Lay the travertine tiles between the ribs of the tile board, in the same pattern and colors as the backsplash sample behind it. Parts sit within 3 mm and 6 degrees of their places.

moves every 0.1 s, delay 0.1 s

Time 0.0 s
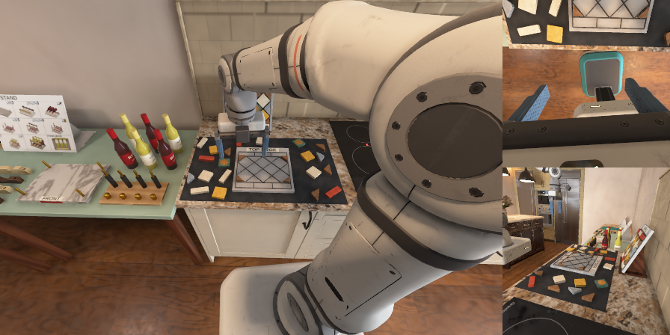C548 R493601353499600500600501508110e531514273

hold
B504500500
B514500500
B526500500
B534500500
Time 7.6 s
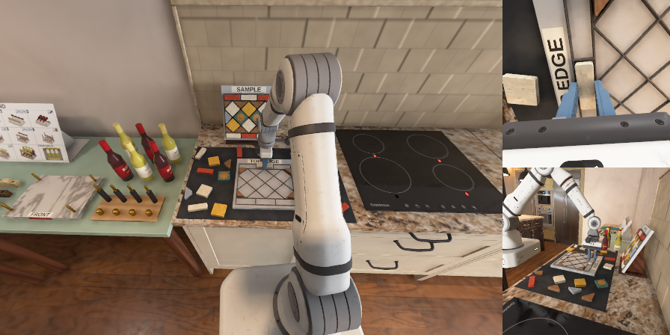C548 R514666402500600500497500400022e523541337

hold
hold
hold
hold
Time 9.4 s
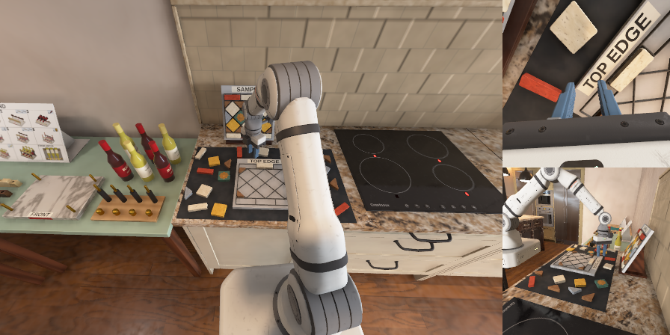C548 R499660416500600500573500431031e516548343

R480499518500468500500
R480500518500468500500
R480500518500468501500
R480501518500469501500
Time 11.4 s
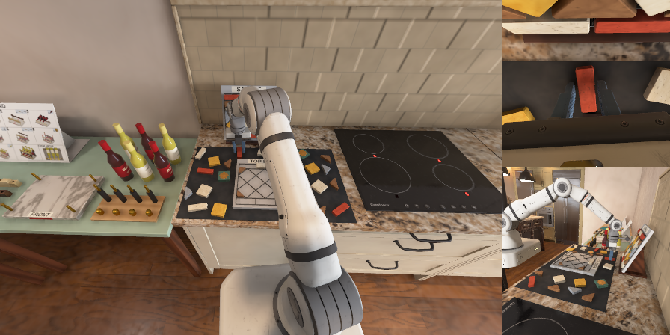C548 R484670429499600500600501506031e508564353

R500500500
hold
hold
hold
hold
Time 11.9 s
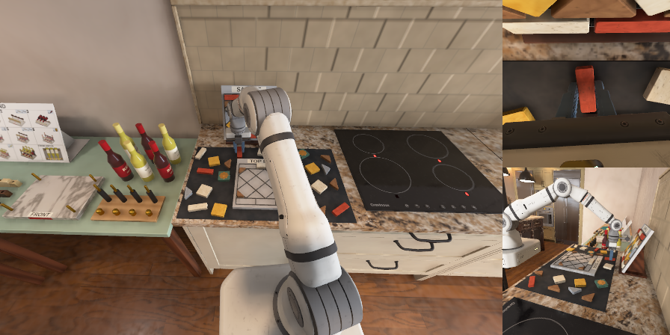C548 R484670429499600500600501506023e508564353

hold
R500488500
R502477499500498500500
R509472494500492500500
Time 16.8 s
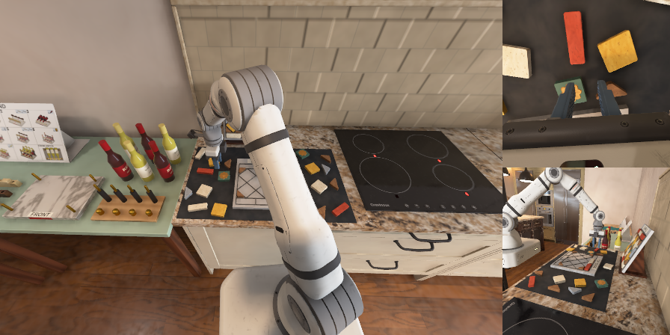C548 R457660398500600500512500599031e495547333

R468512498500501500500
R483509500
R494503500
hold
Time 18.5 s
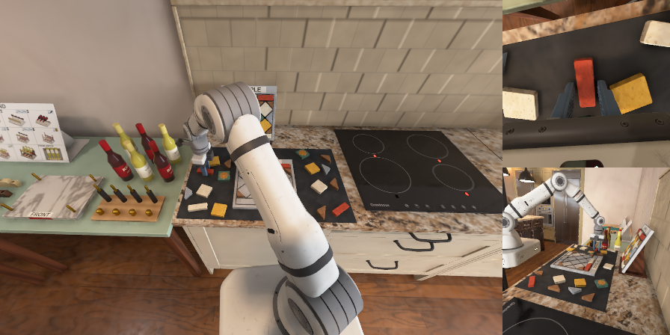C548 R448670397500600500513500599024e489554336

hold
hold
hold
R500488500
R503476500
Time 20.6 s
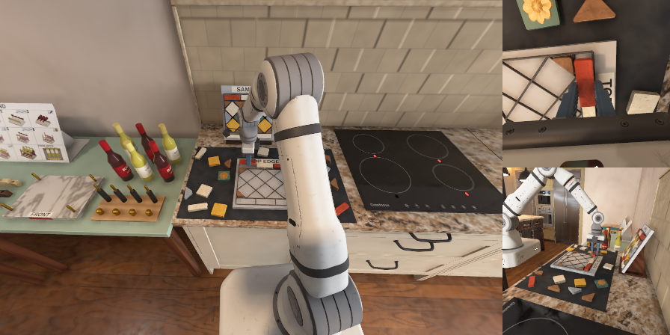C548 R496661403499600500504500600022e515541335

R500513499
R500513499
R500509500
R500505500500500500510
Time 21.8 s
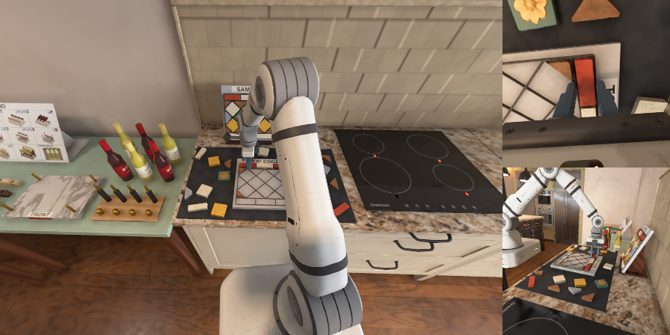C548 R496663402500600500503500600028e515542336

R481489480500498500500
R471495470500497500500
R465498463500496500500
R463499460500496500500
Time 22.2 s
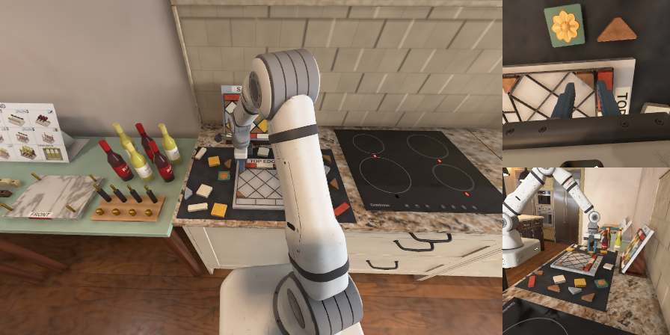C548 R485660391500600500499500600031e510537329

R462500460500495500500
R462500460500495500500
R462500459500496501500
R463500459499496501500
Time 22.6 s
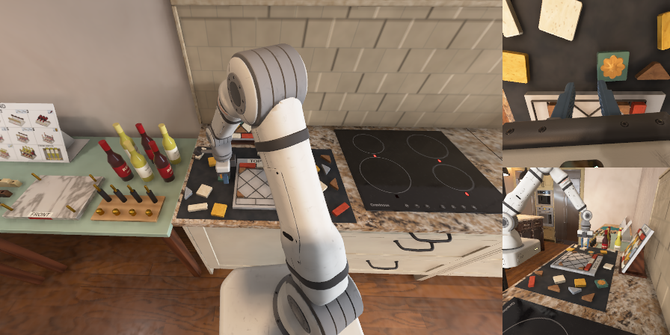C548 R469660374500600501493499600031e502533320

R463500460499496500500
R462500460500496500500
R463501461500496500500
R470507468500496501500
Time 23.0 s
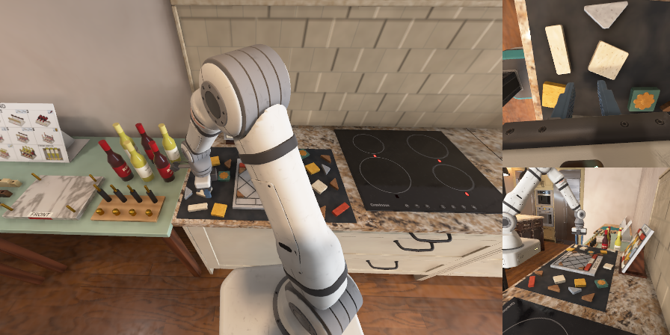C548 R453660358500600501487499599031e494532312

R478512477499497501500
R489510488
hold
R500500500
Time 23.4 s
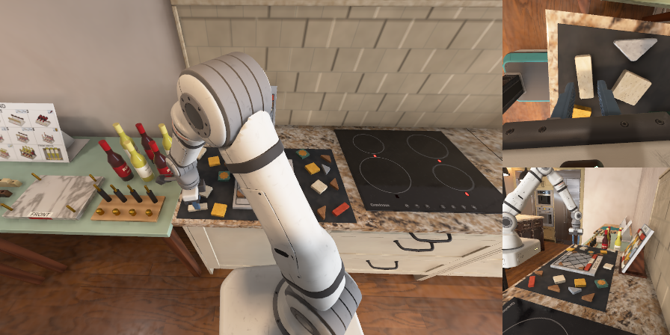C548 R448664351499600500485500599031e490533311

hold
hold
hold
R501506499
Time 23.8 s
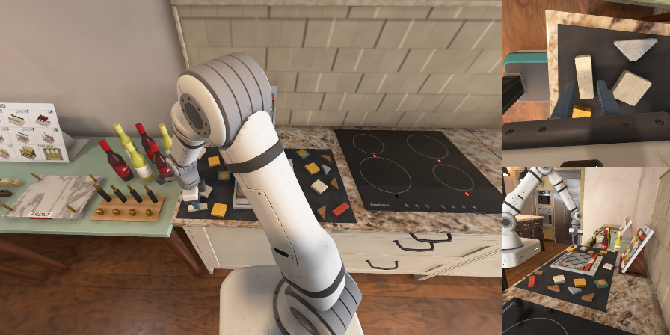C548 R447664352499600500485500599031e490533311

R501513499
R501515499
R500512500
R500507500
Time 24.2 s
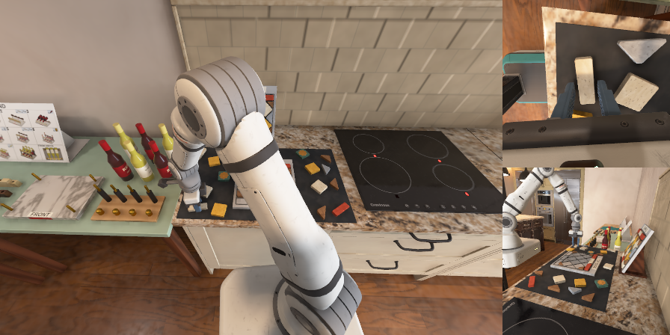C548 R448669351499600500485500599031e488536313

R500504500
hold
hold
R500499500500500500468
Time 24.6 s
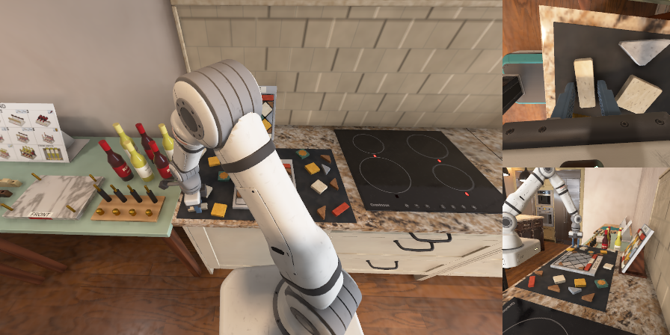C548 R448670351499600500485500599031e487536314

hold
hold
hold
hold
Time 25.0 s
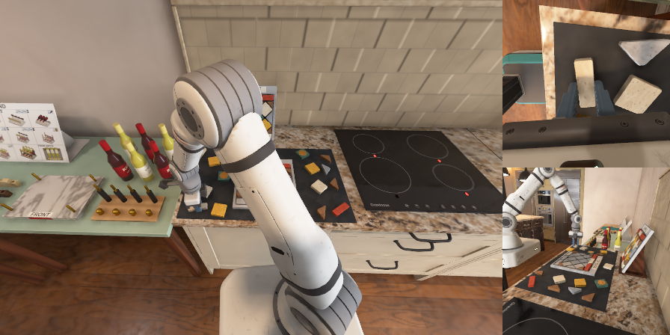C548 R448670351499600500485500599022e487536313

hold
R500488500
R503477500
R514472501500502500500
R527477502500503500500
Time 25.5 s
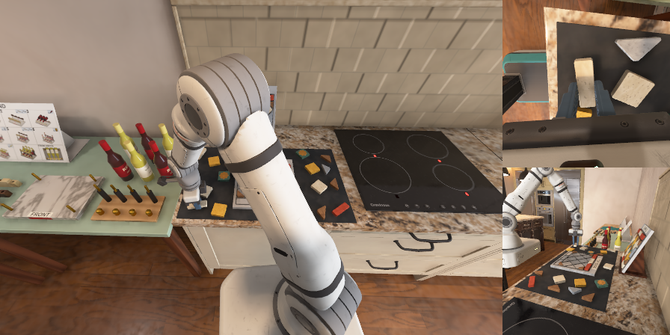C548 R450663352499600500486500599022e492532310

R540486505500505500500
R550495506500506500500
R555499506500506500500
R555500506500506499500
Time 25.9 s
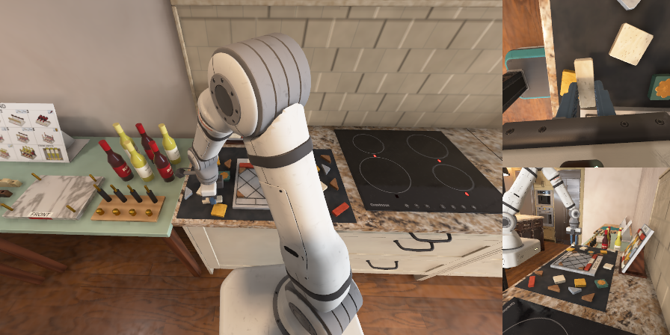C548 R469659354498600500493500600022e504526309

R554500506500506499500
R552500506500506499500
R544502505500505500500
R532504504500504500500
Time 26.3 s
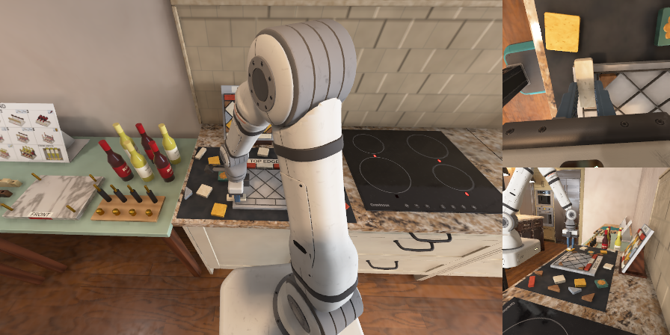C548 R490660356498600500502500600022e513524309

R517504502500502499500
hold
hold
hold
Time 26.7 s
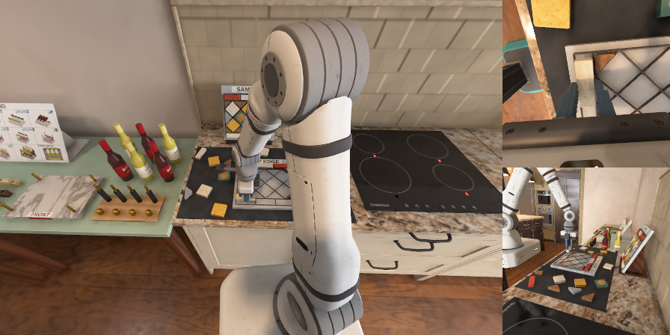C548 R495661356499600500503500600022e515524310

R500505500
R500510499
R500512499
R500512500
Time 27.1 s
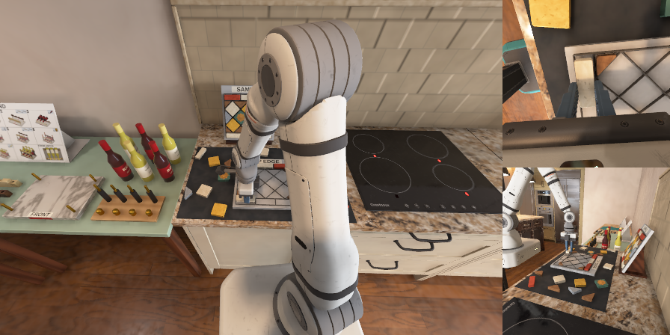C548 R495664356499600500503500600022e514525312

R500509500
R500505500500500500510
R500502500500500500506
hold
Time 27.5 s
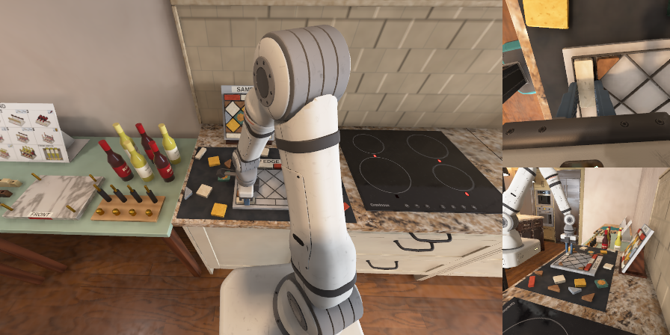C548 R494667356499600500503500600027e513527315

hold
hold
hold
R500490500
R499481501500502500503
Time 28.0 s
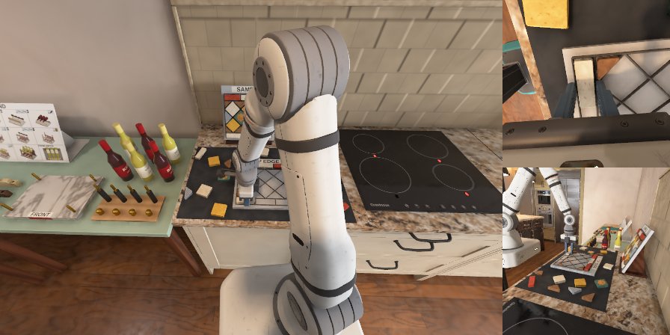C548 R495667356499600500503500600028e513526314

R492481509500508500500
R483489520500516500500
R473496532500524500500
R468499538500529500500
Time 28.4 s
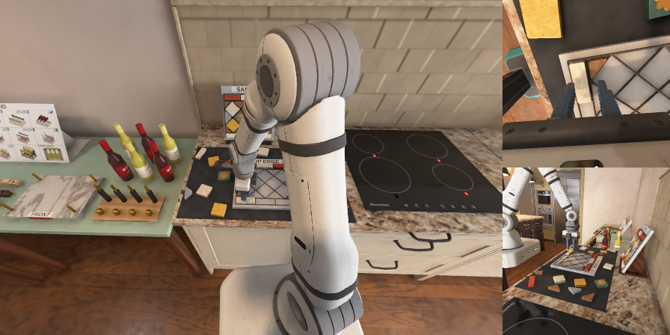C548 R490660362499600500519500598031e512527314

R466499539500531500500
R466500540500532500500
R466500541501532500500
R466500541501532500500
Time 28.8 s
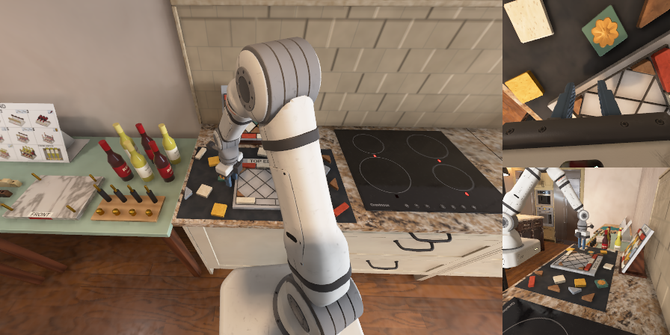C548 R476660379500600500560500580031e504535324

R465500540500532501500
R466500540500532501500
R466500540501532500500
R466500540501532500500
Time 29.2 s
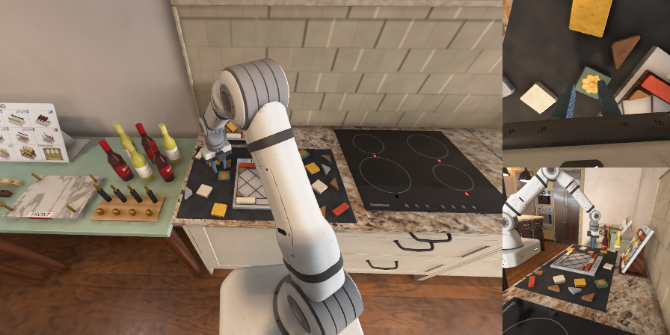C548 R462660396500600500590501545031e497546333

R465500540501532501500
R466500541500533501500
R466499541500533500500
R467501539501531500500
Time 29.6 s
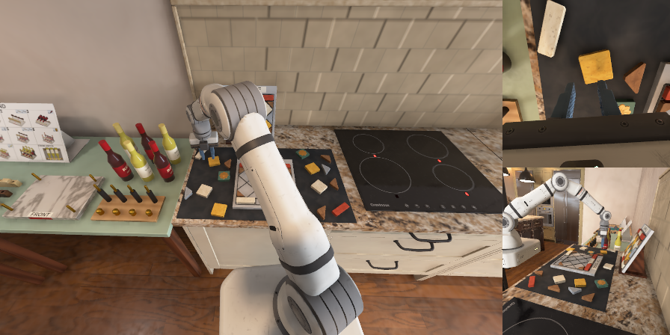C548 R447660413500600499600500499031e489562343

R473507532501525500500
R480511523501519501500
R489509513501510501500
hold
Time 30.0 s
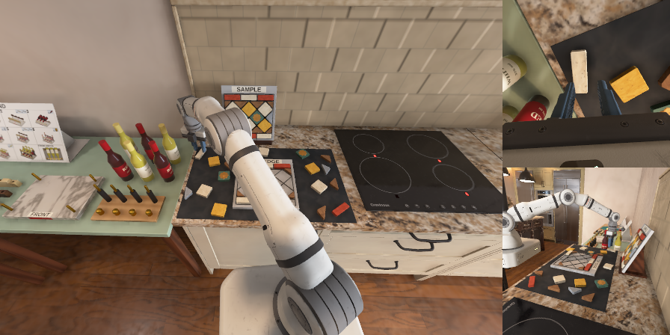C548 R437663425500600500594500466031e484579349

hold
hold
R500500500500500500500
hold
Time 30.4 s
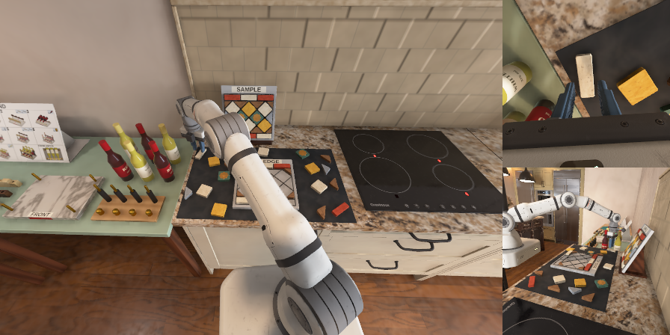C548 R437664425499600500594501466031e484579349

R500503500
R500510500
R500514500
R500514500
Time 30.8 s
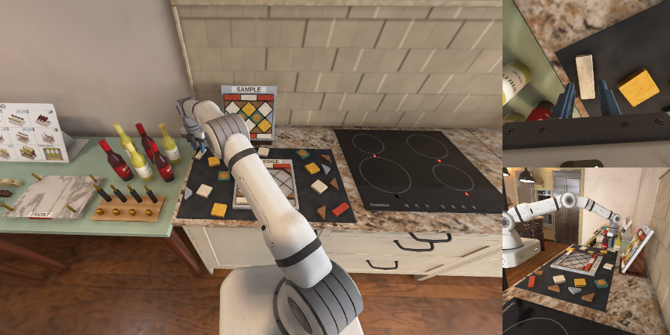C548 R437667425500600500594500466031e483581350

R500509499
R500505499
R499502500
R500501500500500500468
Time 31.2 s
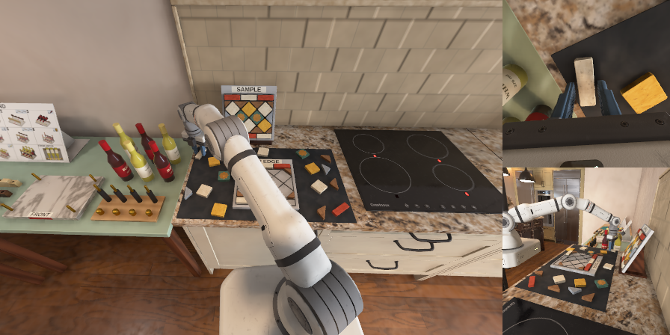C548 R436670425500600500594500466031e483582350

hold
hold
hold
hold
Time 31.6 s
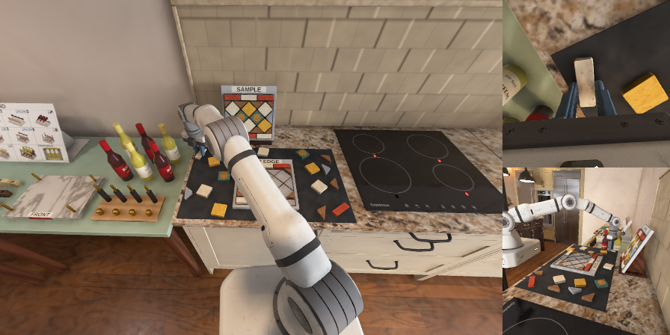C548 R436670425500600500594500466023e483582350

hold
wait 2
R500488500
R502476498
R511471491500504500500
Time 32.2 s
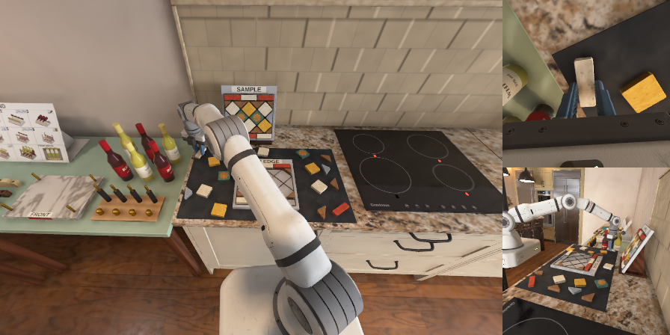C548 R437666425500600500594500466022e484579349

R522475483500508500500
R534485476500513500500
R541494470500515500500
R545499467500517500500
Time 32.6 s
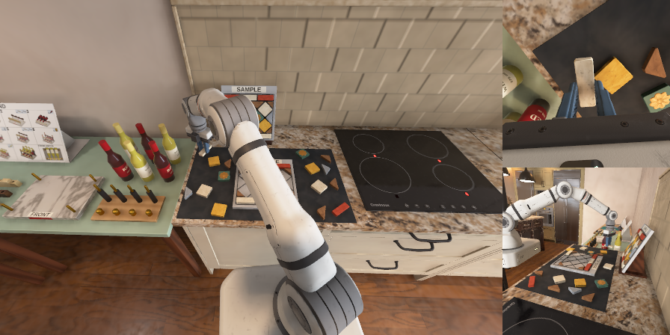C548 R449659416499600501587501451022e491560343

R545499466499517500500
R545500466499517500500
R545500467499517500500
R545500467500517500500
